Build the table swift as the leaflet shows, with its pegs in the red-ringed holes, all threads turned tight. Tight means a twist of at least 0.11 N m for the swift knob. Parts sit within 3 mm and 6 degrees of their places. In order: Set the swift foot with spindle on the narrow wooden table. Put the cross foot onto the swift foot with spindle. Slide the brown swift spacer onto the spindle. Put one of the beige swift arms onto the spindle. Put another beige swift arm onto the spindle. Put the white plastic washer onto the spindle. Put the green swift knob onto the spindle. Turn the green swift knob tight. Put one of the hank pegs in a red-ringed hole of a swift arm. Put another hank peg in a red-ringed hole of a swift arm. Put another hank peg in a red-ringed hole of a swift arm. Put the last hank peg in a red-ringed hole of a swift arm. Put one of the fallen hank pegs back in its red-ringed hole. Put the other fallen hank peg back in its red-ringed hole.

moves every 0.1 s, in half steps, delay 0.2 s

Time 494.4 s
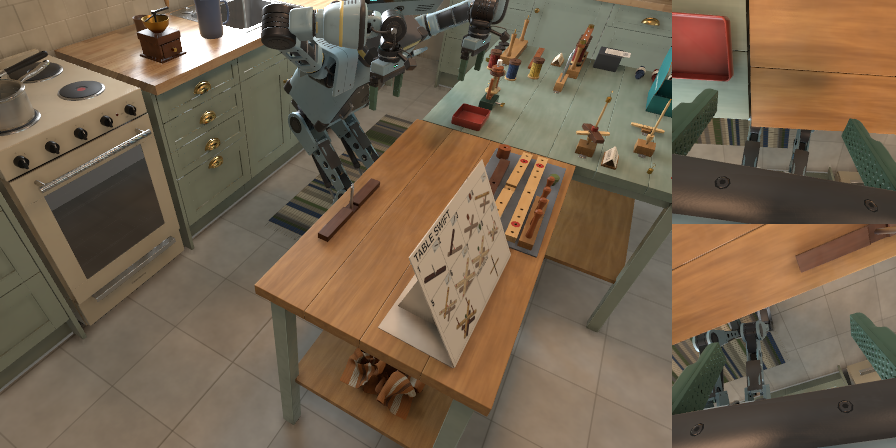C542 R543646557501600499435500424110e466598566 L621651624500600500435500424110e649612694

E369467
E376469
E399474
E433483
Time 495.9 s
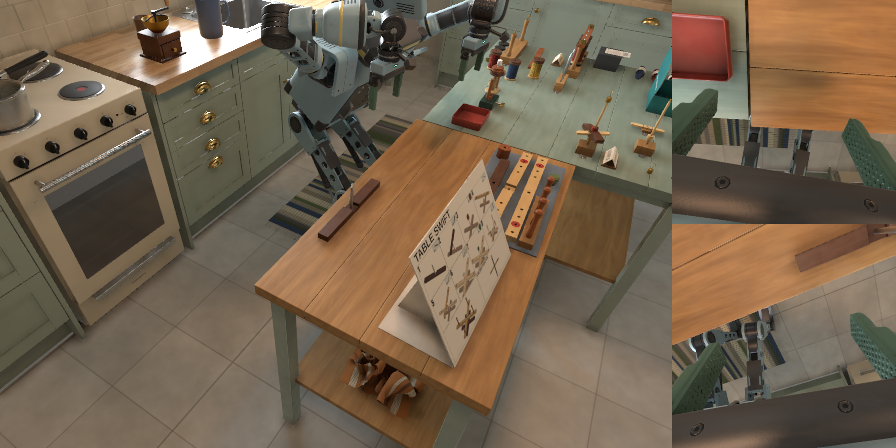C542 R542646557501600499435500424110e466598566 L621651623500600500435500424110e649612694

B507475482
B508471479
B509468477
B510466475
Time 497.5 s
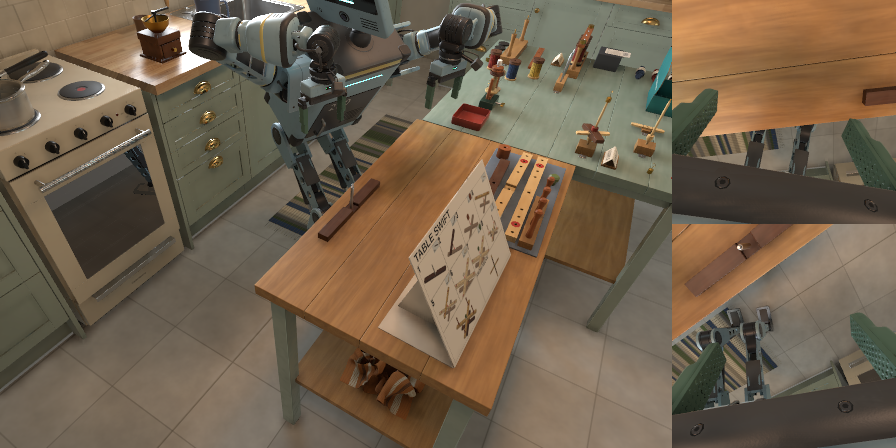C542 R496646520500600499421500439110e423598544 L587651569500600500420500440110e629612631

B517484449
B520481439
B522479432
B524477428
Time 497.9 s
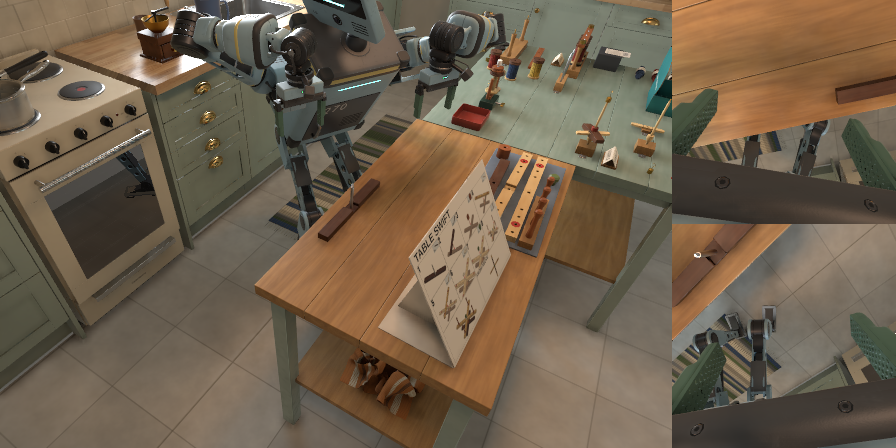C542 R476646513500600499412500452110e407598548 L573651547500600500412500452110e624612603

B524477426
B524477426
B523478429
B521480434
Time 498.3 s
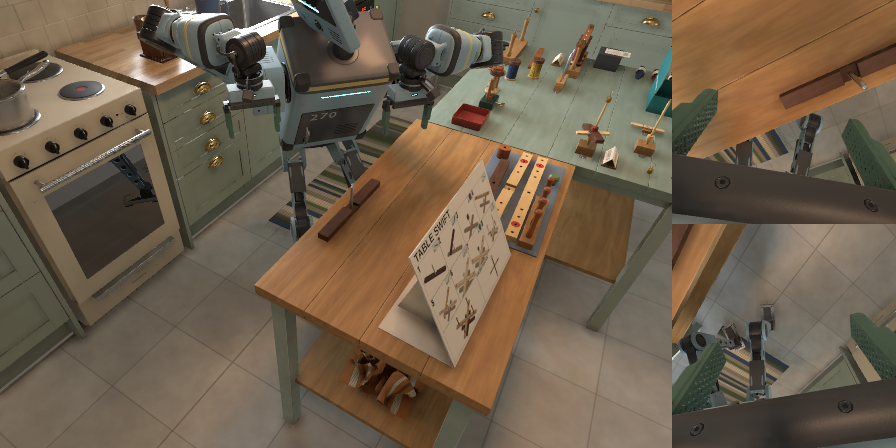C542 R444646508500600499404500472110e385598557 L547651519500600501404500473110e609612563

B519482442
B516485451
B512489463
B508493476
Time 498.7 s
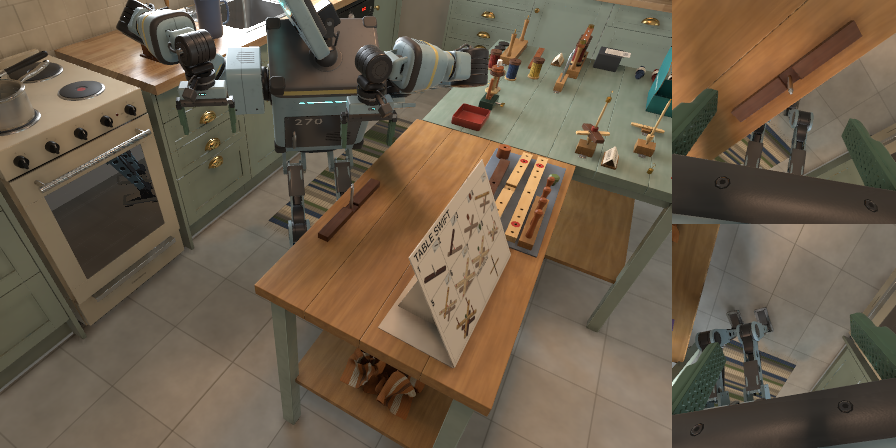C542 R418646509500600499400500490110e369598569 L521651502500600501400500491110e590612534

B504497489
hold
hold
hold
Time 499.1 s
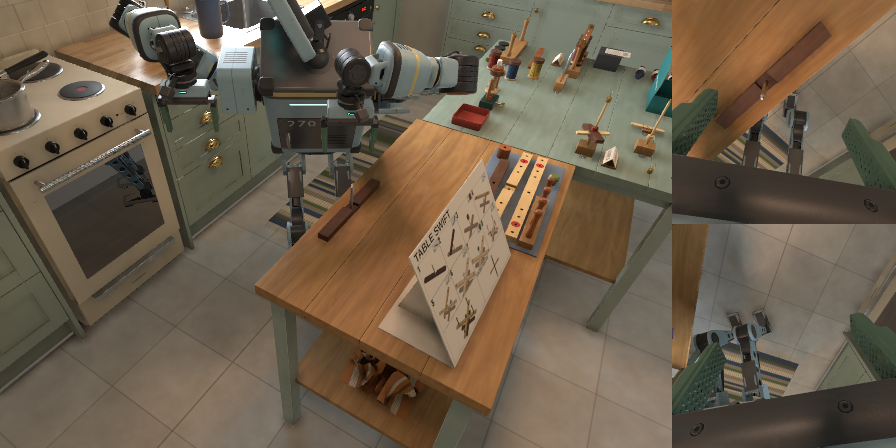C542 R412646510500600499400500495110e365598572 L514651499500600501400500495110e584612527

hold
hold
hold
hold
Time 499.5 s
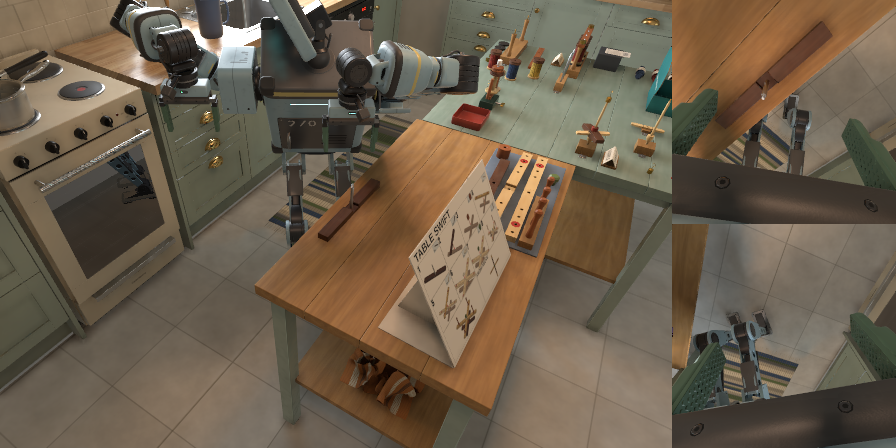C542 R412646510500600499400500495110e366598572 L514651499500600500400500495110e585612527

E504500
E516501
E538504
E564507
E591509
E616512
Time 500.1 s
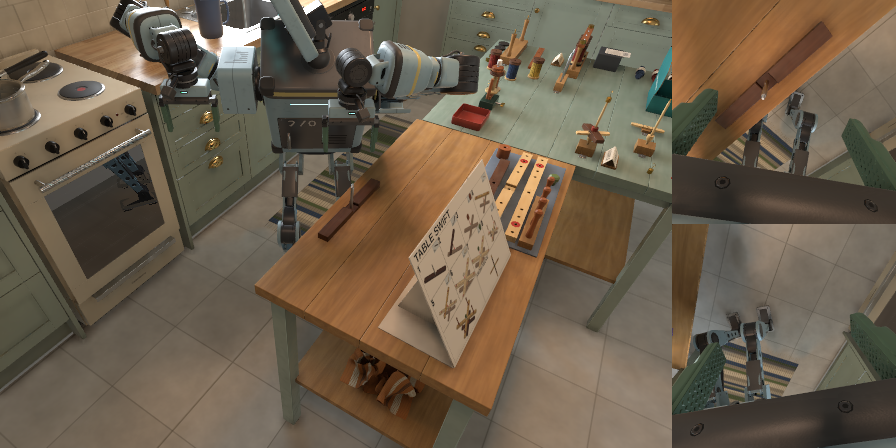C542 R412646510500600499400500495110e366598572 L514651499500600501400500495110e585612527

E637514
E654516
E666517
E672517
